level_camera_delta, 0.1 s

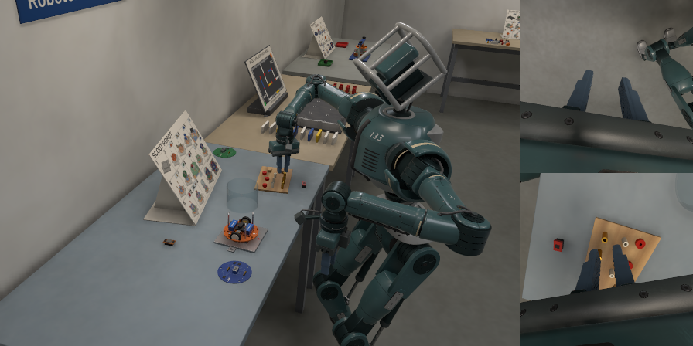R 121 873 1650, 0 100 0, -94 0 -35, 19. L 207 796 981, 1 100 0, 44 -1 90, 37. Base. Camera 1819, 2 48 88, 100 -4 0

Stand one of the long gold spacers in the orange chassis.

R501509501 L500500500 B500500500
